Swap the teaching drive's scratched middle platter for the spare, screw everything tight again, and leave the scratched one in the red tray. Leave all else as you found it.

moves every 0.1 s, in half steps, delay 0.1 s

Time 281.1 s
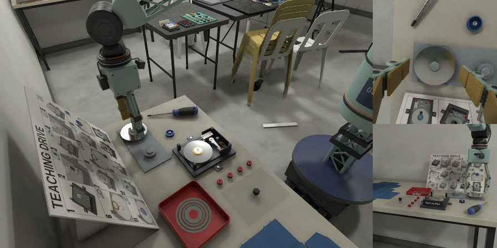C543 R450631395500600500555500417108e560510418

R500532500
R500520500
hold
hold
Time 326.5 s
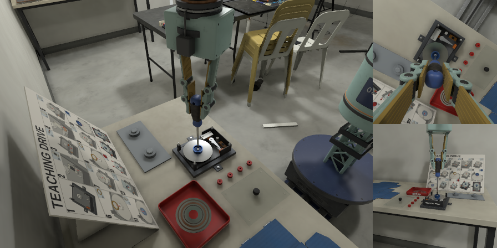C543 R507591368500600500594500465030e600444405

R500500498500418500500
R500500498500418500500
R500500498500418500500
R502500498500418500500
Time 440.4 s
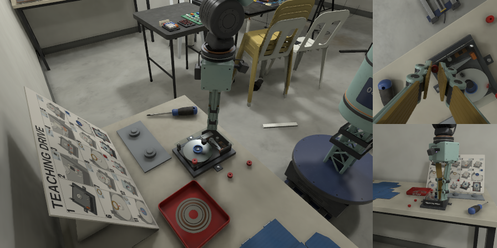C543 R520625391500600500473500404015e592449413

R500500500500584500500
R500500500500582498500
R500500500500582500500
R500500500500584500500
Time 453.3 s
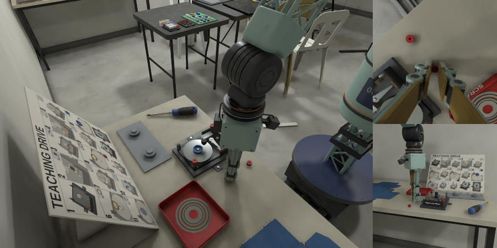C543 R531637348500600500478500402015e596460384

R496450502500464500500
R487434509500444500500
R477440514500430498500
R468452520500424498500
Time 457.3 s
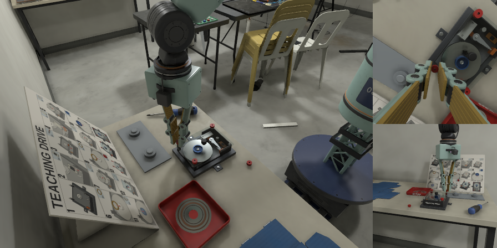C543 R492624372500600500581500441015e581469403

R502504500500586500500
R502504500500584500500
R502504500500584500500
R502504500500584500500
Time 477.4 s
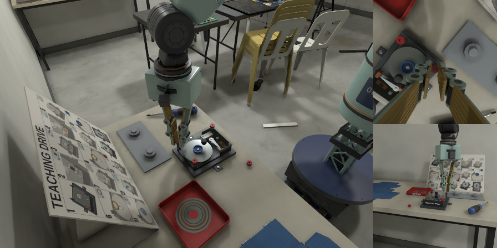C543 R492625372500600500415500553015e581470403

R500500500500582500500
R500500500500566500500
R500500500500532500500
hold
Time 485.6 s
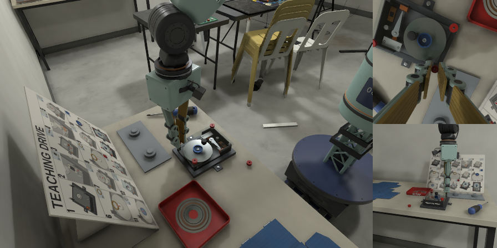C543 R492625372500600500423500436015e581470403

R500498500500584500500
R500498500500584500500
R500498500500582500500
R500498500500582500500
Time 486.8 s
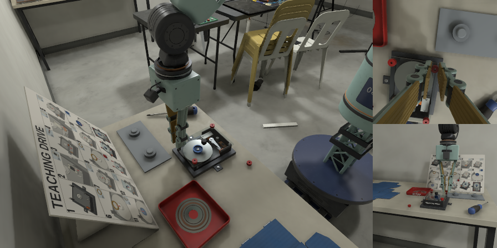C543 R492625372500600500447500585015e581470403

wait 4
R500496500
hold
hold
R500496500500500500510
R500496500500500500508
hold
hold
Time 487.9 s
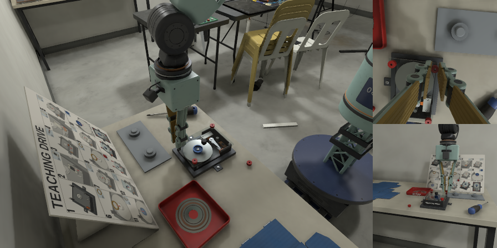C543 R492625372500600500447500585018e581470403

hold
hold
R502502500500486500500
R502500500500454500500
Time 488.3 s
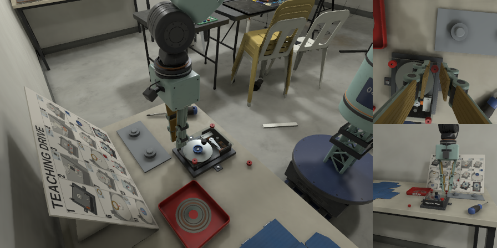C543 R492625372500600500444500583023e581469403

R500500500500428500500
R500502500500418500500
R500502500500418500500
R500500500500418500500
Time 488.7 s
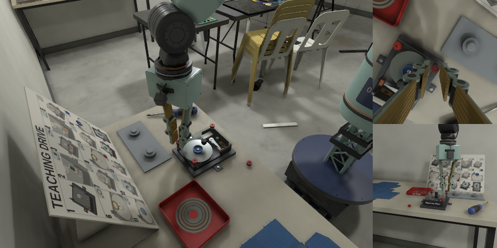C543 R492625372500600500408500539023e581469403

R500500500500418500500
R500500500500420500500
R500500500500420500500
R500500500500418500500
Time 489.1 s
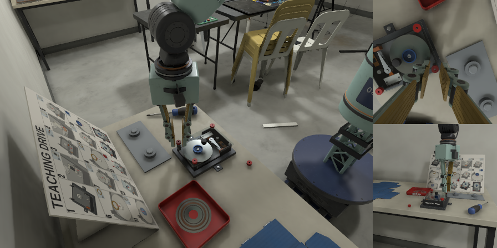C543 R492625372500600500402500480023e581469403

R500500500500418500500
R500500500500420500500
R500500502500420500500
R500500502502418500500
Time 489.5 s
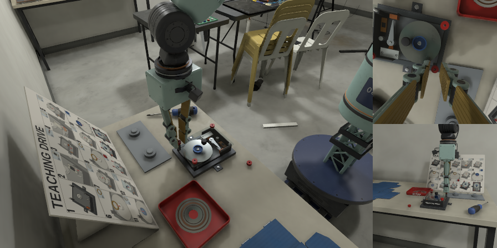C543 R492625372500600500431500428023e581469404

R500500500502418500500
R500500498500420500500
R500500500500420500500
R500500500500418500500
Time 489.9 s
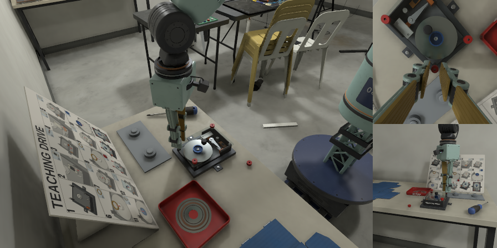C543 R492625372500600500484500401023e581469403

R500500500500418500500
R500500500500420500500
R500500500500420500500
R500500500500418500500
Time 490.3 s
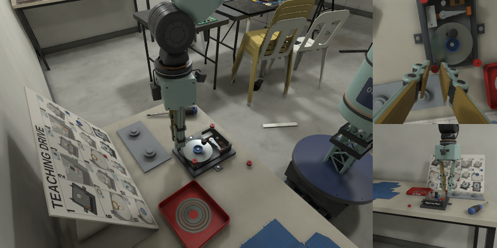C543 R492625372500600500543500410023e581469404

R500500500500418500500
R500500500500418500500
R500500500502420500500
R500500500502420500500
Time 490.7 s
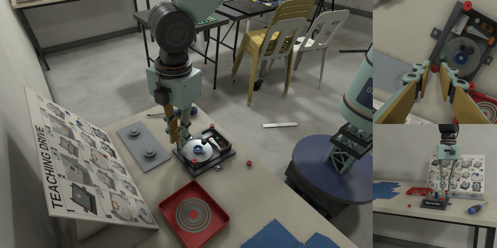C543 R492625372500600500587500450023e581469403

R500500500500418500500
R500500500500418500500
R500500500500420500500
R500500500500434500485
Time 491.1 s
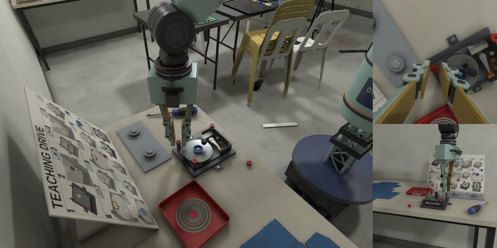C543 R492625372500600500599500515023e581469403

R500500502500466500500
R500500500
hold
hold
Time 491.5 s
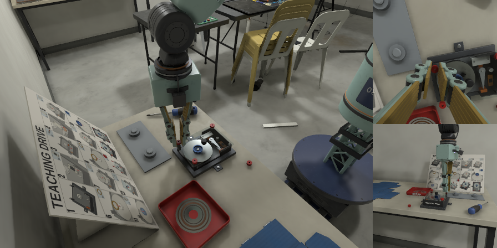C543 R492625372500600500597500524015e581469403

hold
R500500500500514500500
R500500500500546500500
R500500500500572500500
R500500500500582500500
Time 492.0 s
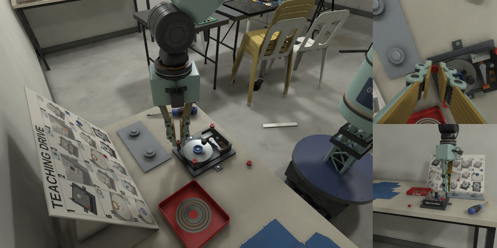C543 R492625372500600500600500501015e581469403

R500500500500582500500
R500500500500580500500
R500500500500580500500
R500500500500582500500
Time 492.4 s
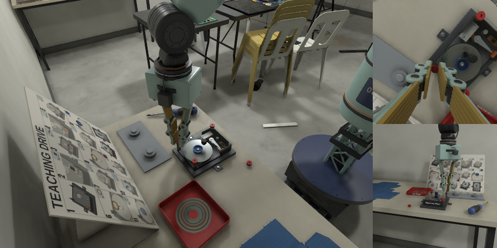C543 R492625372500600500579500438015e581470403

R500500500500582500500
R500500500500580500500
R500500500500580500500
R500500500500582500500
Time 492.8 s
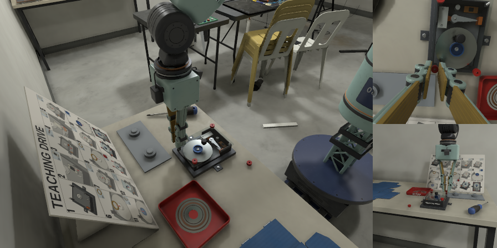C543 R492625372500600500537500407015e581470403

R500500500500582500500
R500500500500582500500
R500500500500582500500
R500500500500582500500
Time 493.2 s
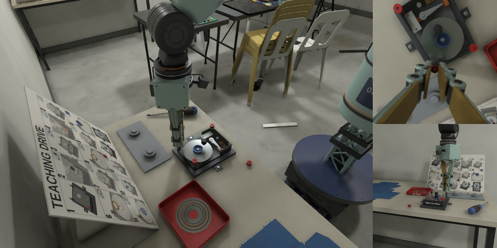C543 R492625372500600500469500405015e581470403

R500500500500580500500
R500500500500580500500
R500500502500580500500
R500500502500582500500
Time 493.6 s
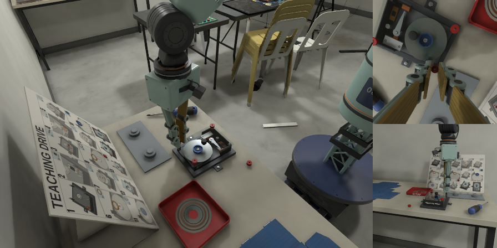C543 R492625372500600500426500433015e581470403

R500500500500582500500
R500500500500582500500
R500500500500582500500
R500500502500582500500
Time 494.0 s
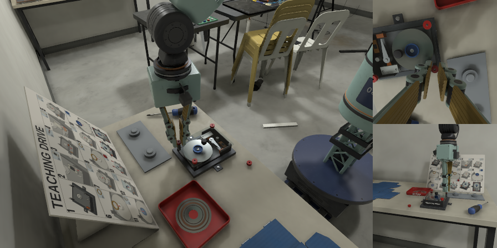C543 R492625372500600500401500487015e581470403

R500500502500582500500
R502500500500582500500
R500500498500582500500
R500500500502582500500
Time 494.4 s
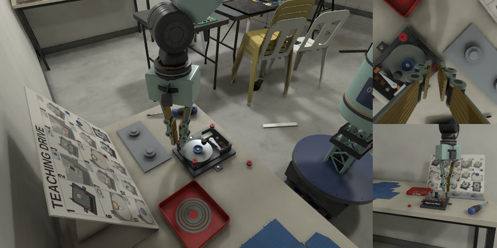C543 R492625372500600500411500546015e581470404

R500500500500584500500
R500500500500568500500
R500500500500536500500
R500500500500510500513
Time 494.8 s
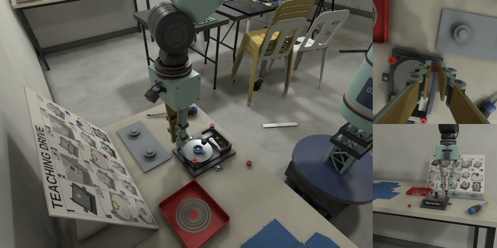C543 R492625372500600500446500584015e581470403

hold
hold
hold
hold
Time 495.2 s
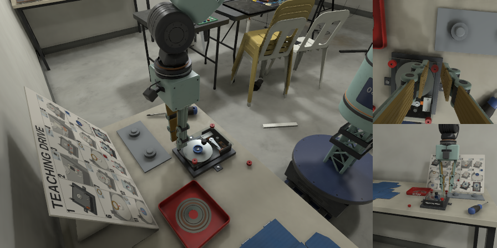C543 R492625372500600500447500585028e581470404

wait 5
R502478498500494500500
R508458497500486500500
R537460493500462500500
R565484487500438500500
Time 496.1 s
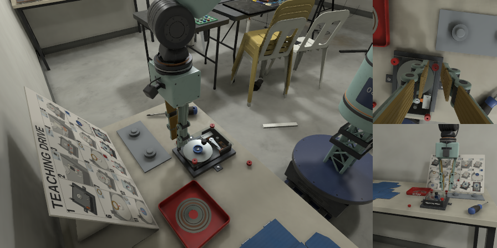C543 R495619371500600500436500577028e584464404

R576498481500424500500
R574498481502422498500
R569498483502422498500
R567500485500422498500
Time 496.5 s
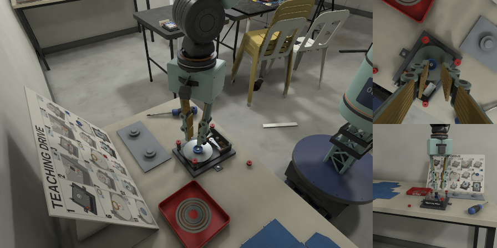C543 R509619368499600500407499537028e592454401

R565498487500424496500
R563500485500424496500
R563500485502422496500
R561500486500422498500
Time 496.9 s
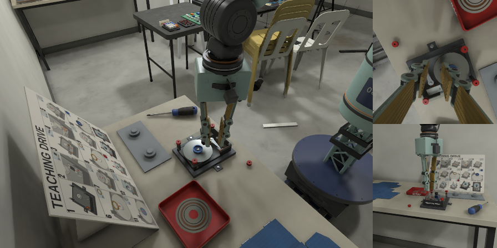C543 R523619365499600500402499480028e599448398

R563500485500422498500
R565500487500422496500
R567504483502424496500
R567514485502424498500
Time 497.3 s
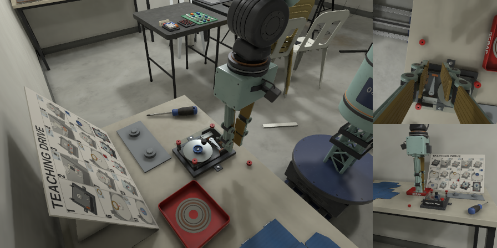C543 R536619362499600500429499430028e605443395

R557532488500426498500
R543548491500432496500
R523554494500450496500
R510544497500470498500
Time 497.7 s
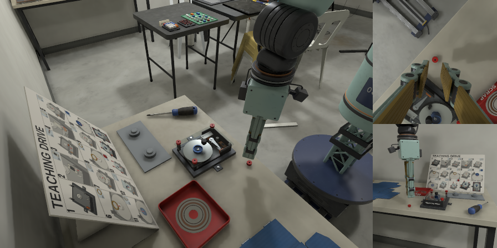C543 R547627359499600500473500404028e605445390

R502522500
hold
R500498502498500500500
hold
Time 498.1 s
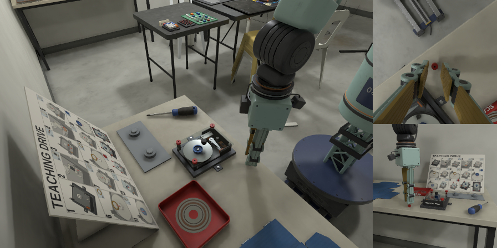C543 R548631359500600500482500402028e604447390

hold
R500516498
R498530500
R498532500
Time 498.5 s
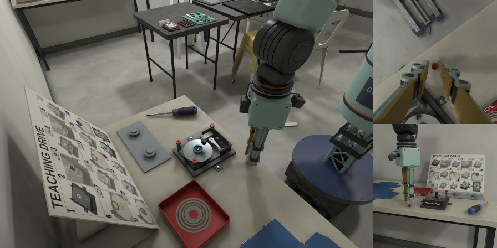C543 R548634359500600500482500402028e602449389

R500520500
hold
R500504500
hold
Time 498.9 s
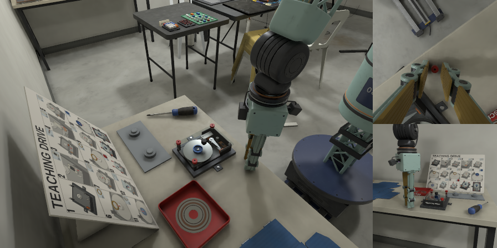C543 R548637359500600500482500402028e601451388

R500500500500500500480
hold
hold
hold
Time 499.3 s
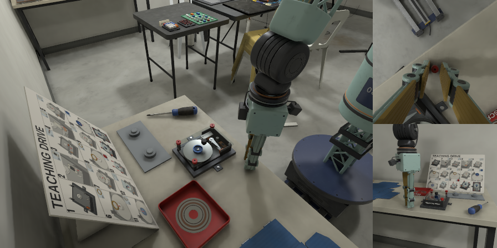C543 R548637359500600500482500402015e601451388

hold
hold
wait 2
R500482500500480500500
R500464500500460500500
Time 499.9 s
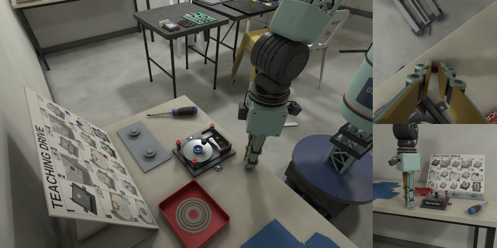C543 R548636359500600500487500401015e602450389

R498454502500440500500
R496460504502428500500
R494466506502422498500
R492466505500420498500
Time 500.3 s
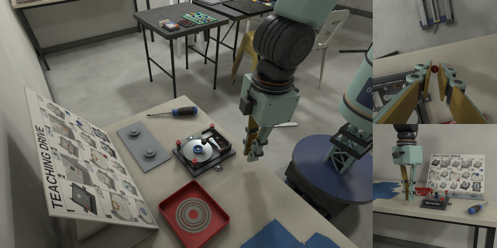C543 R547627360500600500537500407015e605444391

R489472509500420500500
R487474511500420500500
R485478515500420500500
R481482517502420500500
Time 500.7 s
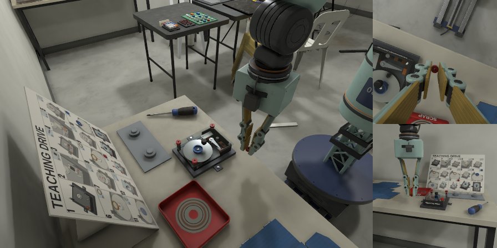C543 R544621362500600500583500444015e606441395

R479490518500422500500
R476494520500422500500
R474498522500420500500
R474500522500420502500
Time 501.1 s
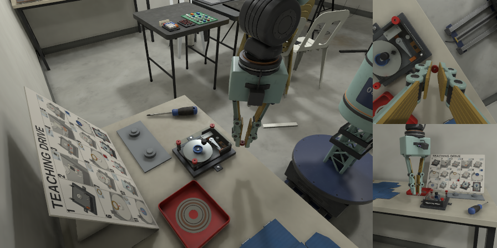C543 R539619366501600500600499499015e604442398

R472502522502422502500
R472502522502426502500
R477510518500438502500
R485520513500454500500
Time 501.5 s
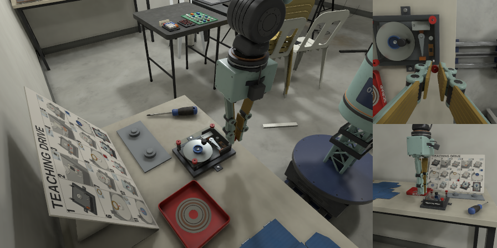C543 R533621371500600500584500554015e601444401

R494518506500474500500
hold
hold
R500498500500500502500
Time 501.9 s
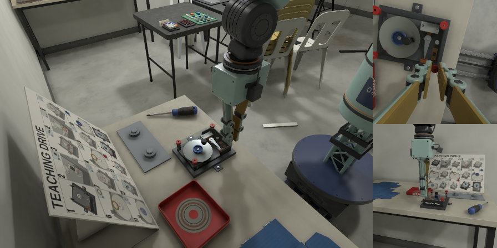C543 R533622371500600500580500560015e600445401

hold
hold
R500506502
R502512502
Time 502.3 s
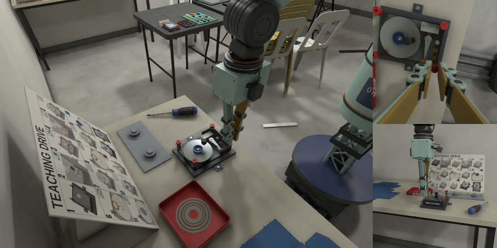C543 R533622372500600500580500560015e600445401

R500514500
R500512500
R500506500
hold
